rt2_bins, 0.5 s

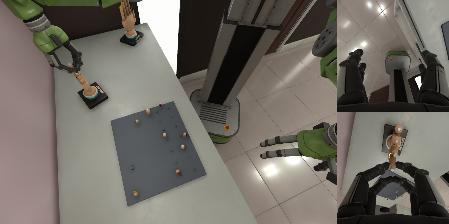R 424 -673 214, 7 16 -98, -94 35 -1, 10, tips 18 -13 146, 18 13 146, -18 6 143, -18 -6 143. L 561 105 167, 0 0 -100, 0 -100 0, 126, tips 18 74 147, 18 -74 147, -18 -74 147, -18 74 147. Base. Camera 752 -218 638, -47 -13 -87, -24 97 -1

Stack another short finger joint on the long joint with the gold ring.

0 128 128 122 128 128 128 255 128 127 129 128 131 130 128 129 129 128 126 129 128 128 128 128 128 128 0 128 128 128 128 128 128 128 128 128 128 128 128 128 128 128
